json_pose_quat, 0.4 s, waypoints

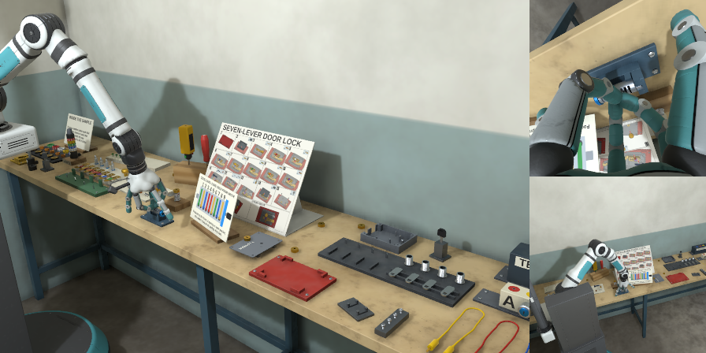R 268 -513 49, 25 -5 -97, 97 4 25, 0, tips 0 -5 132, 89 -29 145, 6 6 133, -7 4 133, -100 -33 140. Base. Camera -876 -1740 750, 77 53 -35, 55 -83 -5
{"arm": {"position": [0.268, -0.513, 0.049], "rotation": [0.109, 0.690, 0.712, 0.072], "gripper": 0.000, "thumb": [0.000, -0.005, 0.132], "index": [0.089, -0.029, 0.145], "middle": [0.006, 0.006, 0.133], "ring": [-0.007, 0.004, 0.133], "little": [-0.100, -0.033, 0.140]}, "base": [0.000, 0.000, 0.000]}

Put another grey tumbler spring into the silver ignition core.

{"arm": {"position": [0.269, -0.513, 0.044], "thumb": [0.000, 0.004, 0.125], "middle": [-0.003, -0.004, 0.121], "ring": [0.006, -0.005, 0.118]}}
